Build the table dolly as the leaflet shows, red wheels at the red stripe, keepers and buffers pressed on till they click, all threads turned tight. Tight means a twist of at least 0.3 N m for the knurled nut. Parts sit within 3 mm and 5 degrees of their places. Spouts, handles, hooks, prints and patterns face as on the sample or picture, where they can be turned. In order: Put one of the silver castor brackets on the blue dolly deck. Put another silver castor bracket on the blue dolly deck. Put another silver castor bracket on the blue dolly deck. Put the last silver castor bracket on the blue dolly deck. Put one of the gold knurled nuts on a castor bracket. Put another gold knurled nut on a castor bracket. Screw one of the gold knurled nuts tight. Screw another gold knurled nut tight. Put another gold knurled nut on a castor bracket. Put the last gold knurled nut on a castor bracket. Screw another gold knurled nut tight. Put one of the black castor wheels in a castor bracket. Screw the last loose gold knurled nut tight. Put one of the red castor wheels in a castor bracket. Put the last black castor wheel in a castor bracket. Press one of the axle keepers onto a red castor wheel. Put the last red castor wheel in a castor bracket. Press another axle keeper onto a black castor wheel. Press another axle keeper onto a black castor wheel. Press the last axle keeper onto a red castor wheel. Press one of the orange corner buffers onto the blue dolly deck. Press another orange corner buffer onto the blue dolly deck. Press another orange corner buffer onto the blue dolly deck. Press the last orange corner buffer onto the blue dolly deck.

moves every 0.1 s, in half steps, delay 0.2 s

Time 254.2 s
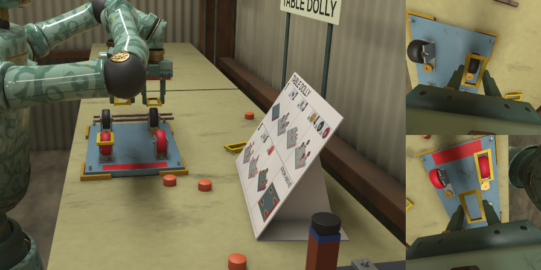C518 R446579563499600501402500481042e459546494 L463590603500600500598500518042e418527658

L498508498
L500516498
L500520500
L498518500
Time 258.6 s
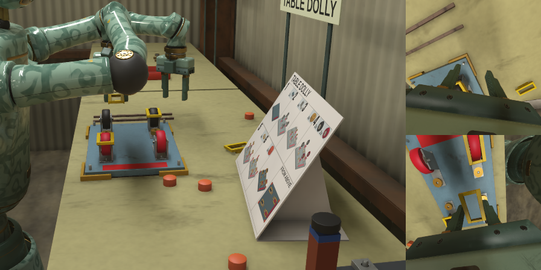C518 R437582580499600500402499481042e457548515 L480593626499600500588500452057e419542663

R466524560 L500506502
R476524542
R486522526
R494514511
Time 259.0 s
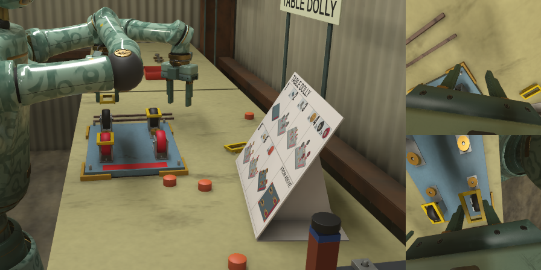C518 R428588595499600500402499481042e453550528 L481597628500600500586500449057e419544664

hold
hold
hold
hold
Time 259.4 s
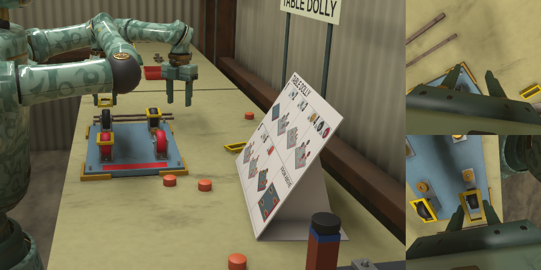C518 R428590597499600501402499481042e452552530 L481597627500600500586500449057e419544664

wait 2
R498508500498500498500
R498518500
R498522500
R500520498
R500518498
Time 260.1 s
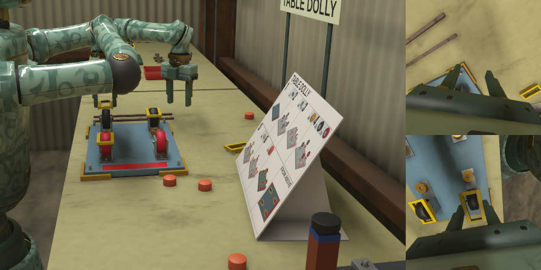C518 R427592597500600500402500481042e452554530 L481597628500600500586500449057e419544664

R500516500
R498514500
R498512498
hold
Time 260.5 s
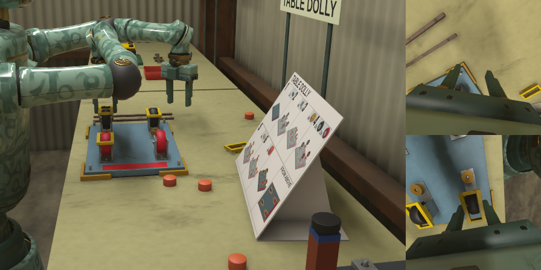C518 R428597597500600500402500481042e452556530 L481597627500600500586500449057e419544664

hold
hold
R500504500
R500510500
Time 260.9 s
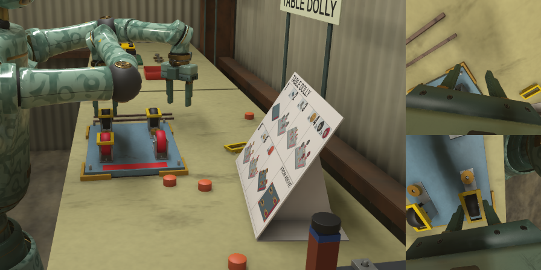C518 R427598597500600500402500481042e452557529 L481597627500600500586500449057e419544664

R498512500
R498516500
R498524500498500500500 L500500500
R500528498
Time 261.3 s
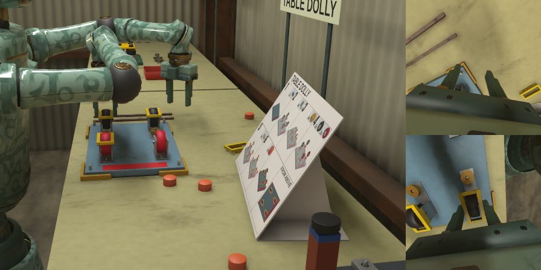C518 R428599597500600500402500481042e452558529 L481597627500600500586500449057e419544664

hold
hold
hold
hold
R500522498
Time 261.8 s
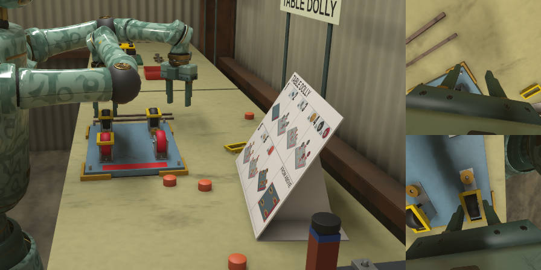C518 R428599597499600500402499481042e452558529 L481597627500600500586500449057e419544664

R500514498
R500504498
R500496498
R500494498
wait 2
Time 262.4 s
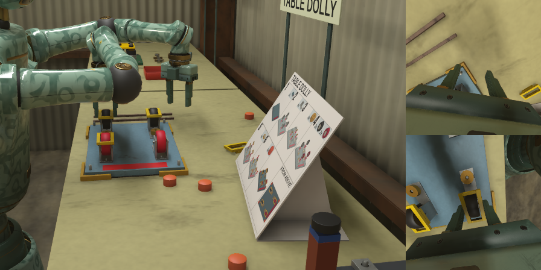C518 R428599597499600500402499481042e452558529 L481597628500600500586500449057e419544664

hold
hold
R498494498498500498510
hold
hold
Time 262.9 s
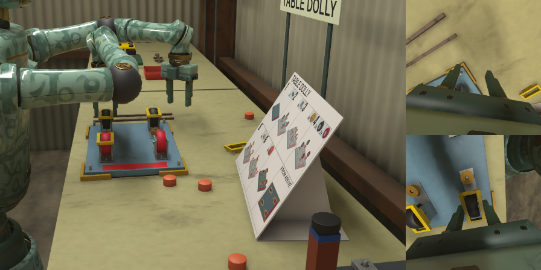C518 R427598597500600500402500482052e452557529 L481597627500600500586500449057e419544664

R500500500
R500486500
R500462500
R521452489e506472489
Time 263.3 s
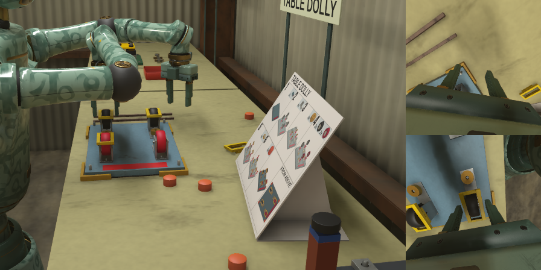C518 R428596597500600499402500481052e452556530 L481597627500600500586500449057e419544664

R555456476
R581468463
R591476458
R592484456
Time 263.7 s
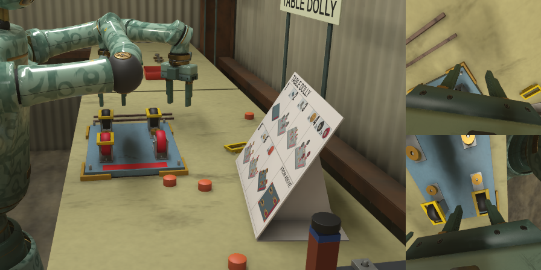C518 R439588592500600499402500481052e455549523 L481597627500600500586500449057e419544664

R594488455
R595490457
R593492458502500500500
R587492461
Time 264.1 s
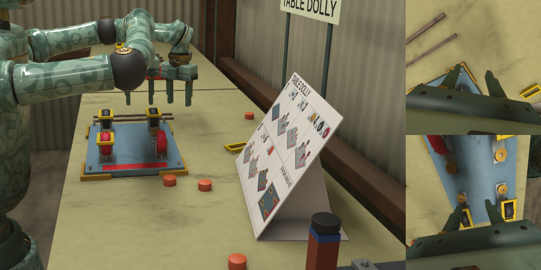C518 R463585582500600499402500481052e458545512 L481597627500600500586500449057e419544664

R576494464
R561496473
R545496479
R528496486
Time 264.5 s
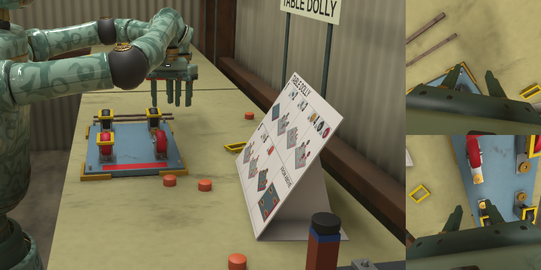C518 R477584576499600500402499481052e458543506 L481597627500600500586500449057e419544664

hold
hold
hold
hold
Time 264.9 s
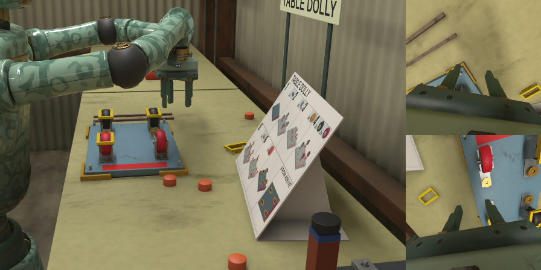C518 R481584574500600500402500481052e458542506 L481597627500600500586500449057e419544664

B500500499
B501503492
B504508480
R500500500 B507513466
B510517453
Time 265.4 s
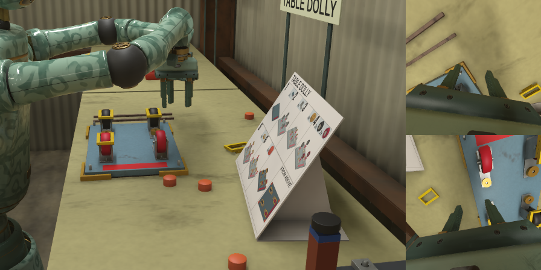C518 R482584572500600500401500484052e457542504 L484597625500600500585500447057e423544663

B512520442
B514523434
B515525431
B515525430
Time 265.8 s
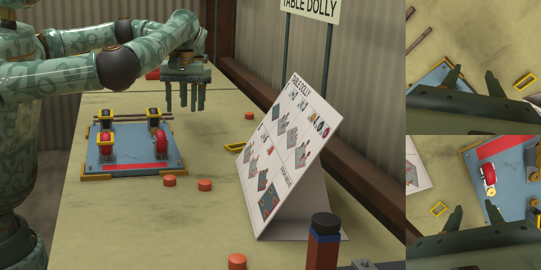C518 R487584559500600500400500499052e452542494 L496597612500600500576500435057e445544657

B515525430
B514523435
B512520443
B509517453
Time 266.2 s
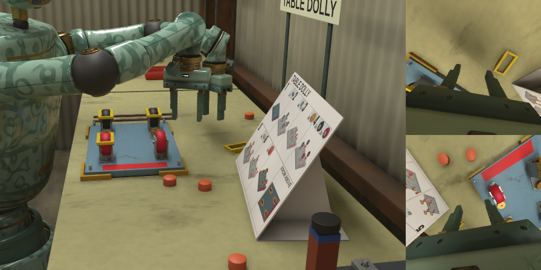C518 R491584540500600500402500520052e442542484 L511597589500600500560500420057e470544644

B507512466
B504507479
hold
hold
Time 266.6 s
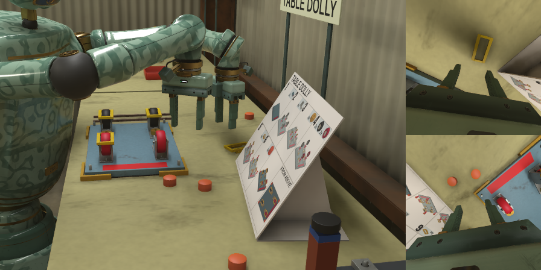C518 R491584527500600500406500533052e437542479 L518597573500600500549500413057e482544636

hold
hold
hold
hold
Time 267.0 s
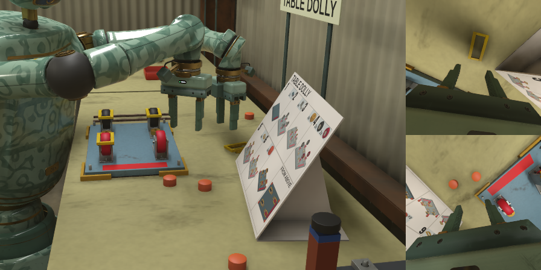C518 R490584527500600500406500533052e437542479 L517597573500600500549500413057e482544636

R510518484500500500493 L516512510
R525540466 L535526517
R536558454 L541536518
R537564450 L535536515
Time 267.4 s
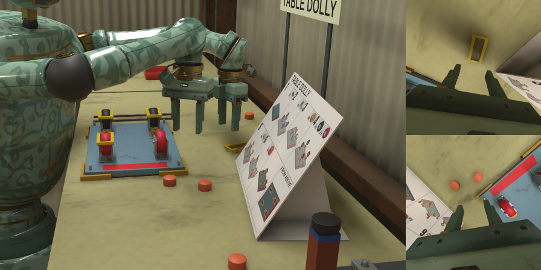C518 R493588523500600500406500533045e437545479 L521600575500600500549500413057e482547635

R532562455 L522534511
R527556464 L511528506
R517546477 L505514503
R508534489
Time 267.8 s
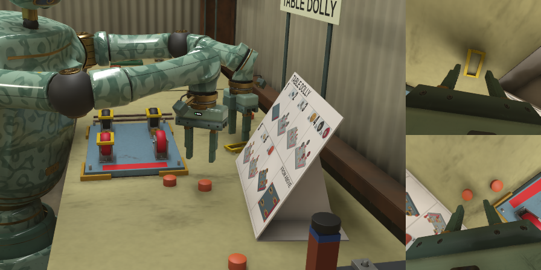C518 R501603513499600500406499533045e437552478 L527608578500600500549500413057e483552635

R503518495 L498498500
hold
hold
hold
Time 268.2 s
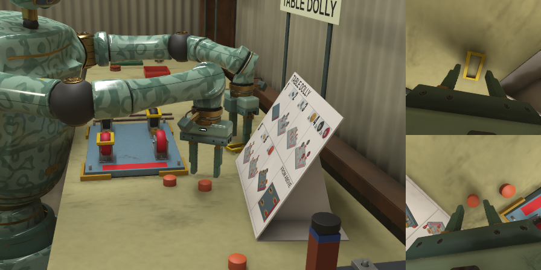C518 R502607512500600500406500533045e437555479 L527608578500600500549500413057e483552635

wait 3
R498506498 L498514498502500500500
R497514496502500498500 L496530499
R500520498 L498530500
R500522500500500500500 L498520500
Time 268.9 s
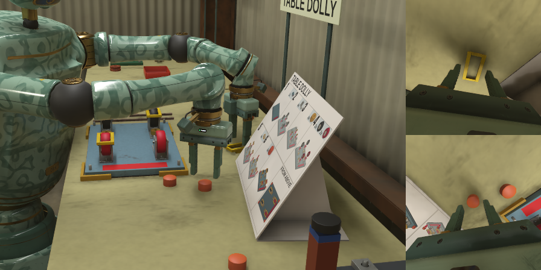C518 R502609512501600501406500533045e437557478 L527612578500600501549501413057e483554634

R498522500 L498512500
R498518500 L498508500
R500512500
R498508500
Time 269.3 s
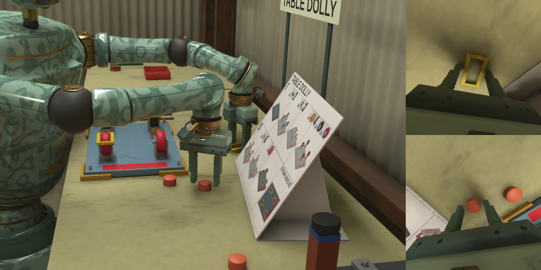C518 R502614512500600501406500533045e437559478 L527616578500600501549501413057e483556634

hold
hold
hold
R500498502500500500460 L500500500500500500460
R500498502500500500460 L500500500500500500460
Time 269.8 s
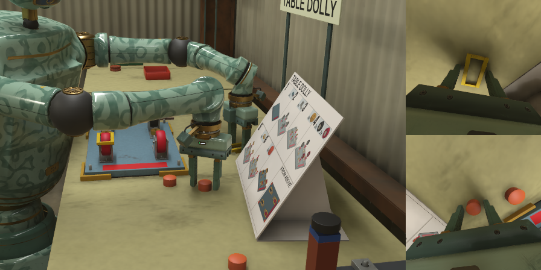C518 R502615512500600501406500533045e437560478 L527616578500600501549501413057e483556634

R498498500500500500467 L498498500500500500460
L498498500500500500490
R498490500500498500500 L498486500500500500490
R500476500500494500500 L498462500500498500490
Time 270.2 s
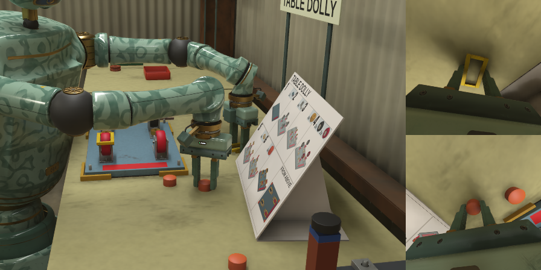C518 R502615512500600501406500533030e437560478 L527616578500600501549501413042e483556634

R498464500500480500500 L485444492500486500500
R498458500500462500500 L459438480500466500500
R498462500500462500500 L435442469500452500500
R498468500500478498500 L421450461500444500500e494442499
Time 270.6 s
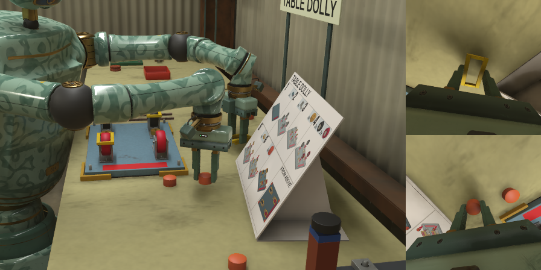C518 R502607512500600501401500514030e437555478 L521604574500600500564500423042e483549635

R498478500 L417458458500440502500
R498490500500498500500 L415460458500438502500
L411462457500438500500
L411464457500440500500
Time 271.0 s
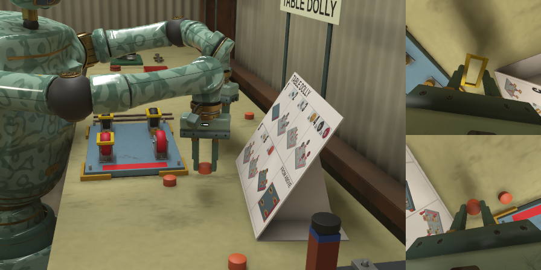C518 R502604512501600501400501507030e437552478 L503595565501600500591499459042e481537633

L411468457498440502500
L413472456498440502500
L419478460500448502500
L428488464500460500500
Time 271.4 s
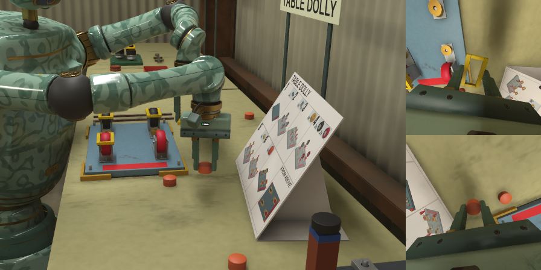C518 R502604512501600500400501507030e437552478 L484588555501600500600499503042e478525627

L446502474500474500500
L465514483498488500500
L480516491
L491508497
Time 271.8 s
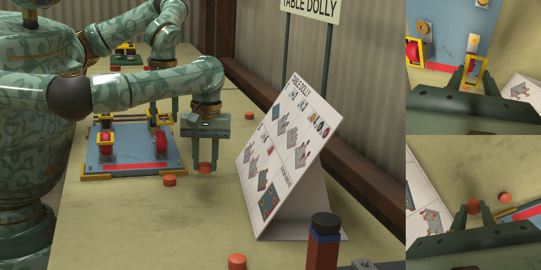C518 R502604512501600500400501507030e437552478 L474589550501600500598499519042e475519620

hold
hold
hold
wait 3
L498510502500500502500
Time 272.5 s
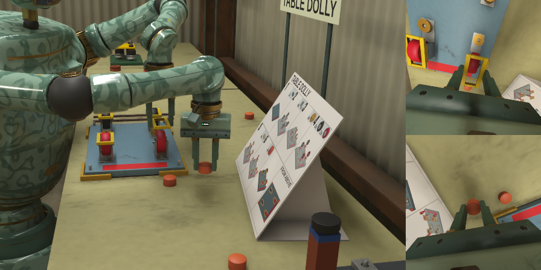C518 R502604512501600500400501507030e437552478 L473590549500600500598500519042e475520620

L498518502
L498520502
L498520502
L498518500
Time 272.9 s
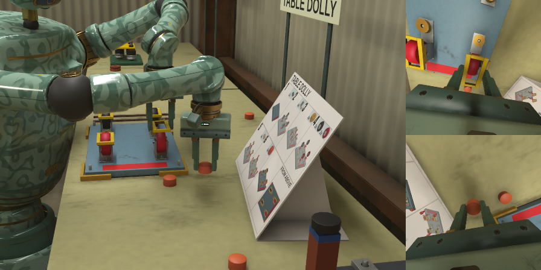C518 R502604512501600501400501507030e437552478 L473594550500600500598500519042e476522619

L498516500
L500514500
L500512500
L498506500
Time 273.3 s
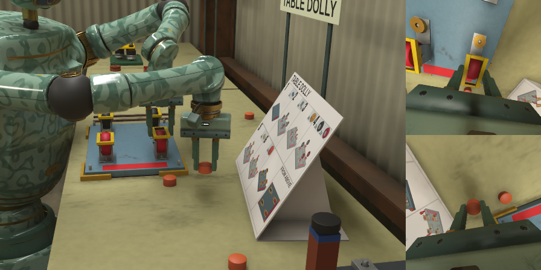C518 R502604512501600500400501507030e437552478 L473597550500600500598500519042e477524619

hold
hold
L500504500
L500508500
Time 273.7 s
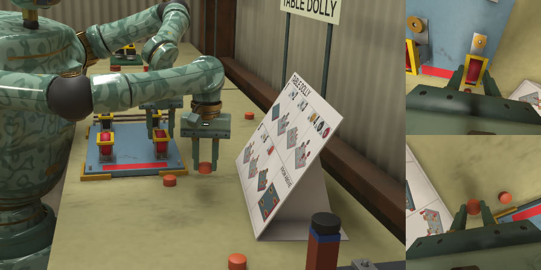C518 R502604512501600500400501507030e437552478 L473598550500600500598500519042e478524619

L498512500
L498518502
L498524502
L498528500502502500500
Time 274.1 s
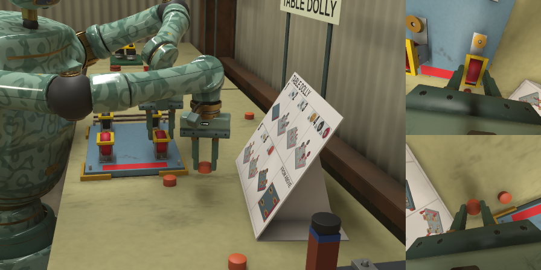C518 R502603512501600500400501507030e437552478 L473599550499600500598501519042e478525619

L498530500
hold
hold
R502500498
hold
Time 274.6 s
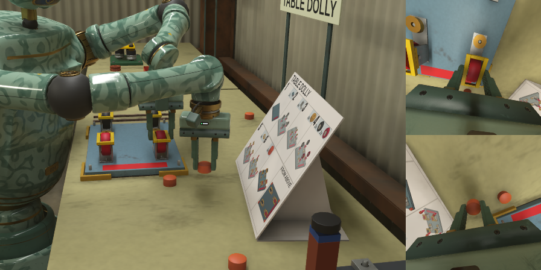C518 R502604512501600500400501507030e437552478 L473599550500600500598500519042e478525619

hold
L498522502
L498514502
L498506500
L498498500
L498496500
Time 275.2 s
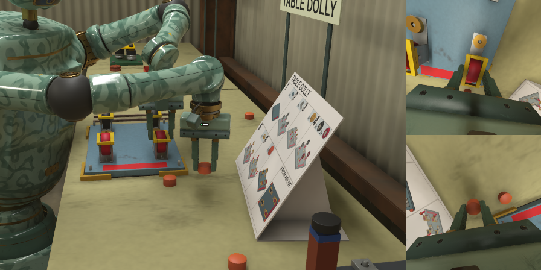C518 R502604512501600500400501507030e437553478 L473599550499600500598501519042e478525619

hold
hold
L498496500502500500510
hold
hold
